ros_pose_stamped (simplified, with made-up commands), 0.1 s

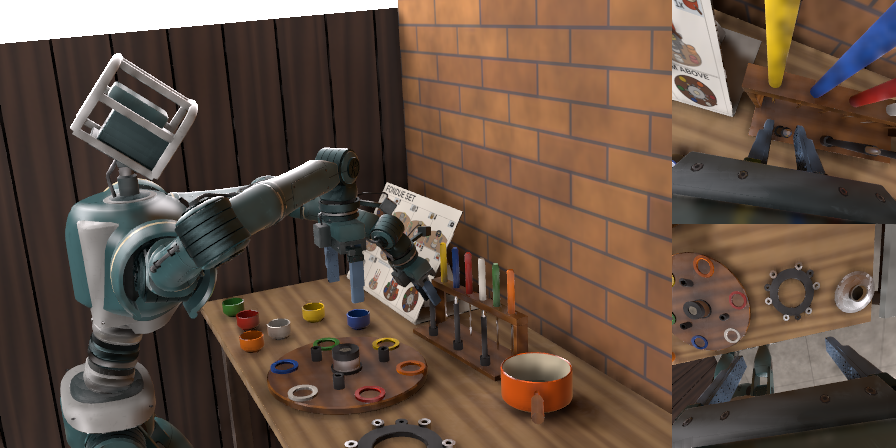R 338 -338 318, -1 0 -100, 0 -100 0, 110. L 674 31 107, 50 6 -87, 13 -99 0, 29. Base. Camera -104 -1618 803, 31 91 -27, 94 -34 -8
right_pose: {position: {x: 0.3379, y: -0.3379, z: 0.3181}, orientation: {x: 1.000, y: -0.001, z: -0.006, w: 0.001}}
right_gripper: {position: 0.1100}
left_pose: {position: {x: 0.6738, y: 0.0313, z: 0.1069}, orientation: {x: -0.964, y: -0.062, z: -0.258, w: 0.016}}
left_gripper: {position: 0.0285}
base: {forward: 0.0000, left: 0.0000, turn_left: 0.000}

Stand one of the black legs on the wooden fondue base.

right_pose: {position: {x: 0.3378, y: -0.3379, z: 0.3181}, orientation: {x: 1.000, y: -0.001, z: -0.006, w: 0.001}}
left_pose: {position: {x: 0.6754, y: 0.0308, z: 0.1057}, orientation: {x: -0.965, y: -0.061, z: -0.256, w: 0.017}}
left_gripper: {position: 0.0007}
